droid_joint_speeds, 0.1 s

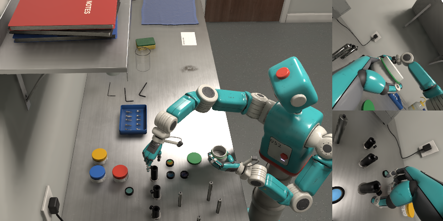R joints 122 42 -116 51 109 -58 1, 496 -269 81, 0 0 -100, 100 8 0, 32, tips 10 2 82, 10 59 83, 4 28 49, -7 26 44, -14 26 39. L joints 38 2 -39 113 43 -24 93, 341 -122 139, -16 -90 40, -98 17 0, 39, tips 11 -8 83, 14 -63 84, 2 -52 84, -9 -54 80, -19 -57 72. Torso joints 288. Camera 1072 306 1114, -54 -49 -69, -68 73 1

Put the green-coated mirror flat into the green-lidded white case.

[-0.13, 0.13, 0.00, 0.25, -0.07, 0.20, 0.14, 0.51, 0.000, 0.000, 0.000, 0.000, 0.000, 0.000, 0.000, 0.000, 0.000, 0.000, 0.000, 0.000, 0.000, 0.000, 0.000, 0.00, 0.00, 0.00, 0.00, 0.00, 0.00, 0.00, 0.61, 0.000, 0.000, 0.000, -0.001, 0.010, 0.000, 0.001, 0.015, 0.000, -0.002, -0.042, 0.002, 0.000, 0.000, 0.000, 0.000]
